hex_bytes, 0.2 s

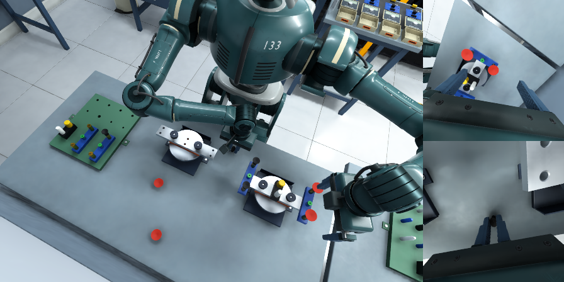R 123 734 350, -2 100 0, -91 -2 42, 14. L 310 541 97, 1 100 1, -11 1 -99, 110. Base. Camera 757, 5 89 46, 100 -6 0

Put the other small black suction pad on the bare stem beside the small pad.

8067FD6D0800800800E86800800800800800800000800800800
